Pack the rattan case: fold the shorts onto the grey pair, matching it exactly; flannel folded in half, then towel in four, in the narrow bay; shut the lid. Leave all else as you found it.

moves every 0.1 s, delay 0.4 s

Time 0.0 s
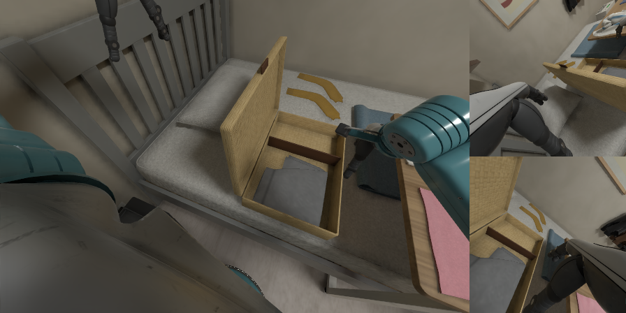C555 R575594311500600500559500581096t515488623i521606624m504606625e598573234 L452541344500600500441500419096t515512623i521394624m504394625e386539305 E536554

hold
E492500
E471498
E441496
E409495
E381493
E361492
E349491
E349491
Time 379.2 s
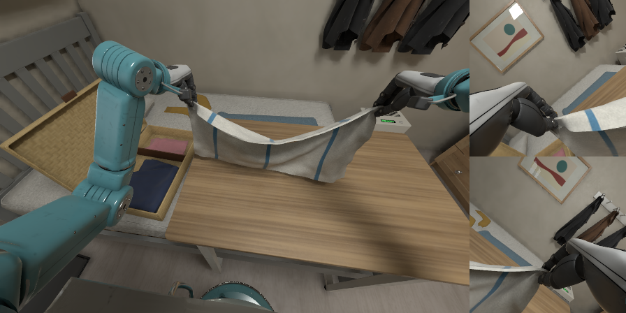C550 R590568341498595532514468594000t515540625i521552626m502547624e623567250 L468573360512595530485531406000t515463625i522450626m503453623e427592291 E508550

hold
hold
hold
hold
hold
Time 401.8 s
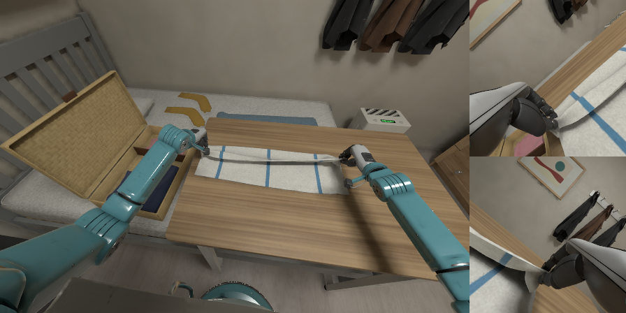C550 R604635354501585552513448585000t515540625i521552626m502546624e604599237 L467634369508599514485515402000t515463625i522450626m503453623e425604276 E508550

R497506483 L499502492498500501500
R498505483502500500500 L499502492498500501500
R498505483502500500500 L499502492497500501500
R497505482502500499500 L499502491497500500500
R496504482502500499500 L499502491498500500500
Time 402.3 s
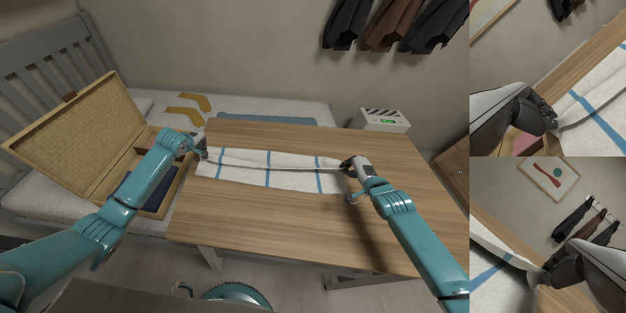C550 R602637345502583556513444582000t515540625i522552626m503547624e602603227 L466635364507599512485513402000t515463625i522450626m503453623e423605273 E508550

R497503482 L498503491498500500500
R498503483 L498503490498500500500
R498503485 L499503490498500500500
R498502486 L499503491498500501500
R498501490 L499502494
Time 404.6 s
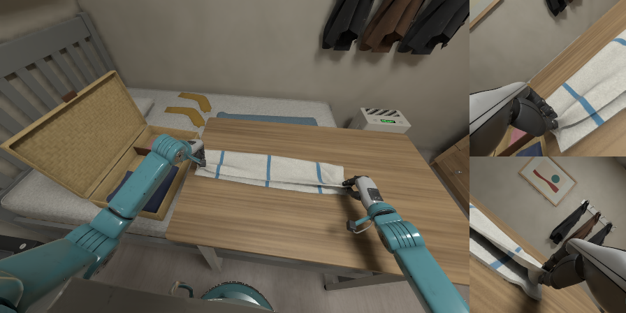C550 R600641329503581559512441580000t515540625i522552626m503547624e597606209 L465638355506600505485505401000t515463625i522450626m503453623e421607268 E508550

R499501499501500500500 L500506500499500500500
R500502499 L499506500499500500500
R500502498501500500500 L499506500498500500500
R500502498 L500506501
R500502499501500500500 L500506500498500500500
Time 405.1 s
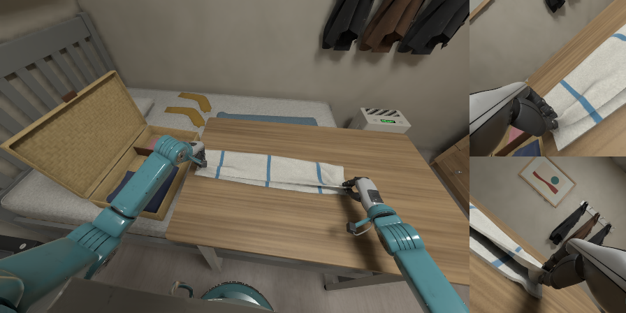C550 R600641328502580560512440579000t515540625i522552626m503547624e597606209 L465641355505600502485503401000t515463625i522450625m503453623e421607269 E508550

L500506499
L500504500
R500500499
hold
hold
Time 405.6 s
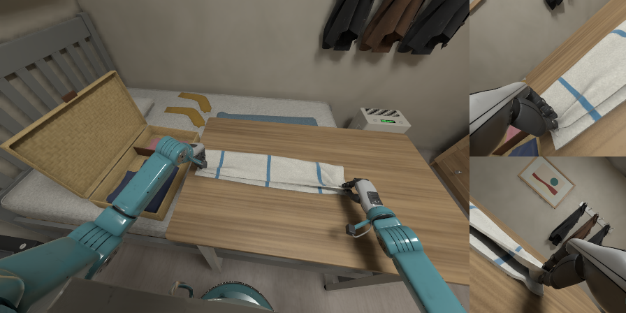C550 R600642327502579561512439578000t515540625i522552626m503547624e595607208 L465644355506600499485500401000t515463625i522450625m503453623e422607269 E508550

hold
Rt504537481i497475487m502491494 L500501499t504465483i496524488m502506497
Rt502520491i498488494m501501498 L499501498t502482492i498505497m501495500
Rt500498498i499505499m500513501 L499501497t500506499i500485501m501480502
R500499499t500488499i500515500m500513500 L499500497t500516500i500477500m500480502
R500499498t500486500i501513499m500517501 L499500497t500520500i499478498m501481501
R500499498m500511500 L500500497t500515501i499486499m501487501
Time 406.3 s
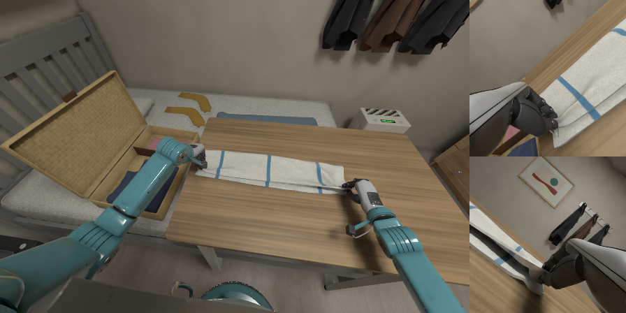C550 R600642327502579561512439578000t515540625i522552626m503547625e595607208 L465645355506600499485500401000t515464625i522450625m503453623e422607269 E508550

R499499498t500496500i500502499m500505500 L500500497t500505500i500495500m501493501
R499498497i500499500 L500500497i500500501
R499498496m500499500 L499500497
R500498495 L499500497i500501500
R499498494
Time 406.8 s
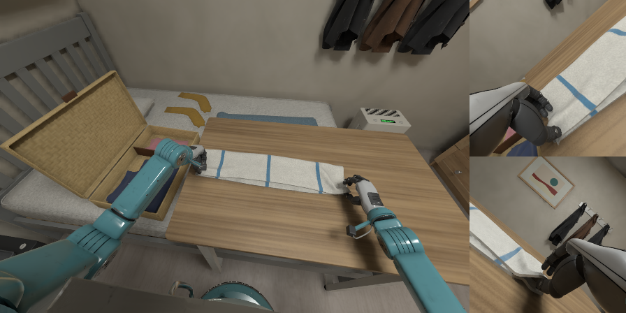C550 R600642327502579561512439578023t515528624i521566625m504566625e595606207 L465645353506600499485500401036t515479624i521427625m504430625e421608268 E508550

R499496493 L500500499
R499496493
R499496493
hold
hold
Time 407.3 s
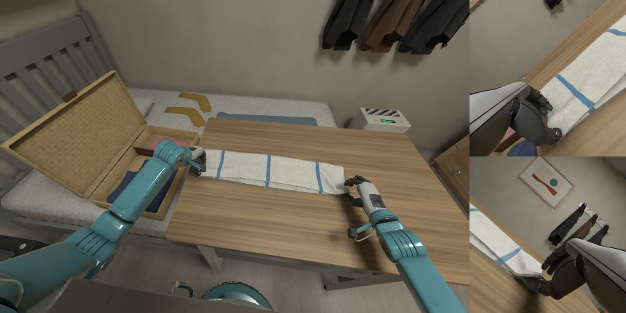C550 R600641324502579561512439578023t515528624i521565625m504566625e595606205 L464645352506600499485500401038t515480624i521427626m504426626e421608267 E508550

R500500500
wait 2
R499494499499499500500t500493500i500507500m500507500 L500495499
R498487498497498499500t500488500i500512500m500512500 L499490499
R496479497494497499500t500483500i500517500m500517500 L498483499
R494475497492495498500t500487500i500513500e533477502 L498479498
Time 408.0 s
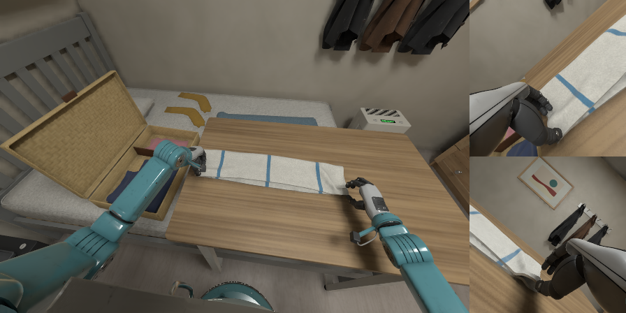C550 R599639322502579561512439578023t515528624i521565625m504566625e595605202 L464645352506600499485500401038t515480624i521427625m504426626e421608267 E508550

R492475499491493497500e540470509 L496479496500500501500
R489478502490490496500e541466517 L494482493501500501500
R486483506491488495500e537466523 L492485492502500501500
R483487508492486494500e531468528 L491489490503500501500
R480490511492485494500e523474531 L490491488503500501500
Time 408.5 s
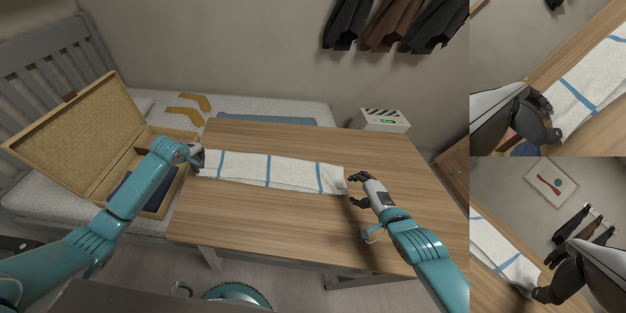C550 R598632320501583556507445583054t515513624i521581625m504582625e604599202 L464638351506600499485500401038t515480624i521427625m504426626e419607268 E508550

R477492513492486494500e516480533 L488492487503500500500
R475492514493486495500e509486535 L487493486503500500500
R473493515493485495500 L487495485503499501500
R472494516493485494500 L488496484503499501500
R471495516493485494500 L487496485503500501500
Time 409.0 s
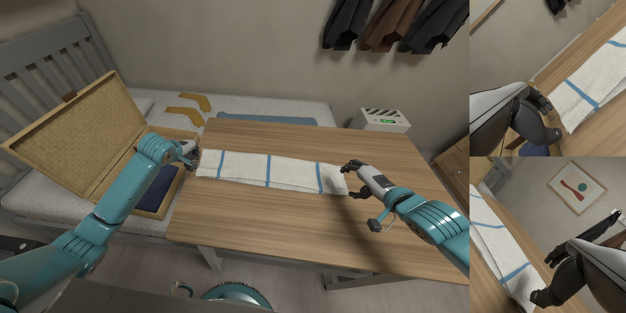C550 R590624323499591542484459590060t515509624i521584625m504584625e621584214 L460631347504600503485504401038t515480624i521427625m504426626e415607264 E508550

R471496516493486494500 L487497485503500501500
R472497516493486495500 L487498485503500501500
R474498515493485495500 L489498486503500501500
R476499514494485496500 L489499487502500500500
R477500513495484498500 L490500488
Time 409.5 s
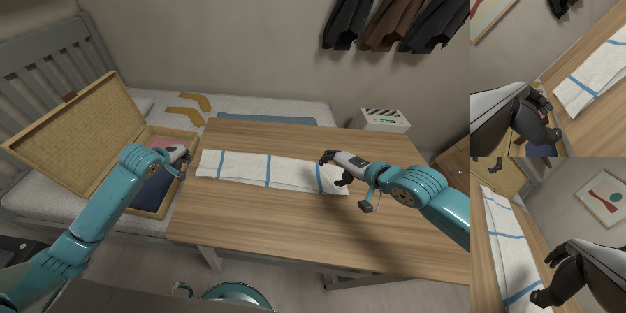C550 R576621330500596530457474586060t515509624i521584625m504584625e622580233 L453628339503600509486510401038t515480624i521427625m504426626e407607256 E508550

R477501513496484499500 L490501488
R477503513496484499500 L490502488
R478504513496484499500 L490502488
R478505513496483499500 L491502488e489494487
R478506513496483499500 L491503488e489494487
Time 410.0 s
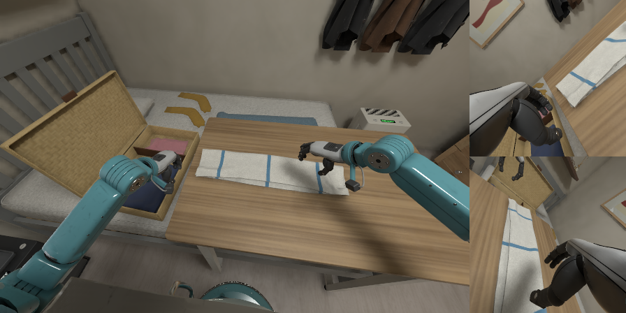C550 R562620338502598519433487574060t515509624i521584625m504584625e615581250 L447627332502599514486514402038t515480624i521427625m504426626e401606246 E508550

R478507513496484499500 L491504489e490494486
R479508513496484499500 L491504489
R479509513496484499500 L491505489
R479511512496484499500 L491506488
R480511511496485500500 L492506490
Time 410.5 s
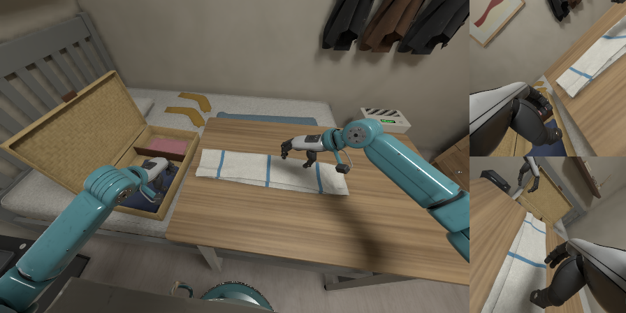C550 R551622344499599511414493551060t515509624i521584625m504584625e605580265 L442628326502599514486514402038t515480624i521427625m504426626e395603239 E508550

R483509510497487500500 L494505491
R488507508498491499500 L496504494
R492505505499494499500 L497503496
R496503502 L498502498
R499501501500499500500
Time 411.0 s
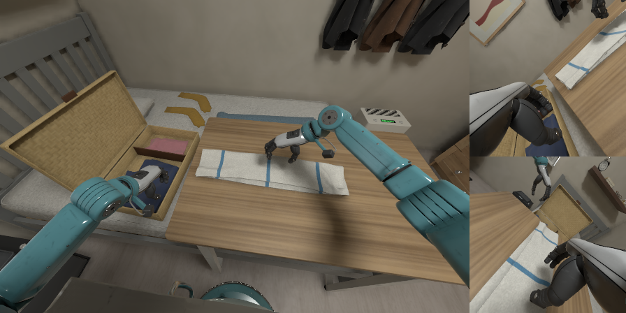C550 R540627350498600503403497525060t515509624i521584625m504584625e588578279 L438631320502599513486514402038t515480624i521427625m504426626e392600231 E508550

hold
hold
hold
R499501500
R498504500
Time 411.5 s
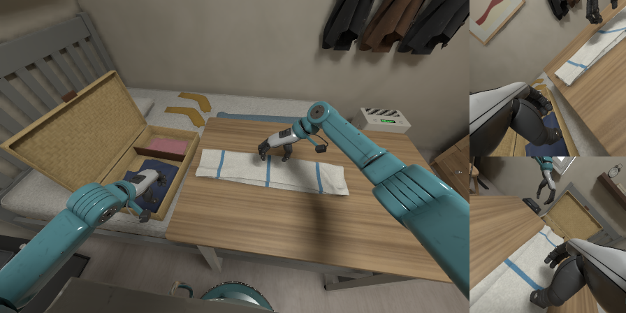C550 R536630352498600501401498515060t515509624i521584625m504584625e579575284 L436632318502599513486514402038t515480624i521427625m504426626e391599228 E508550

R498507501
R497509501
R497510502501500499500
R497512501
R497513501
R497514501
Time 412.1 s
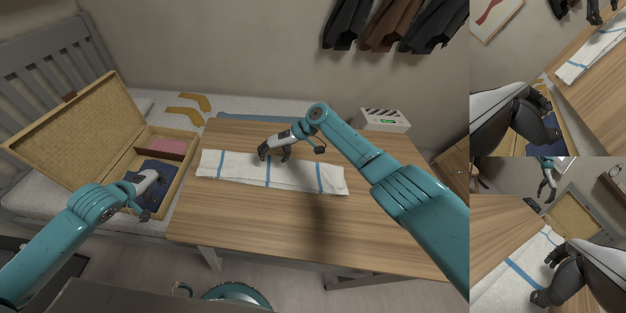C550 R535632352498600501401498515060t515509624i521584625m504584625e578575284 L436632318502599513486514402038t515480624i521427625m504426626e391599228 E508550

R498514501
R499513500
R500512500
R500511500
R499508500
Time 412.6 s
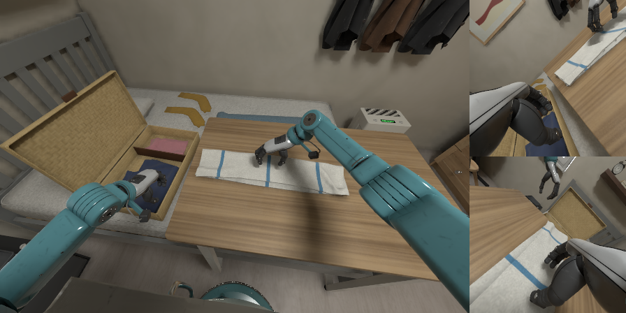C550 R534638353499600501401499515060t515509624i521584625m504584625e574576285 L436632318502599513486514402038t515480624i521427625m504426626e391599228 E508550

R500505500
R500503500
hold
hold
hold
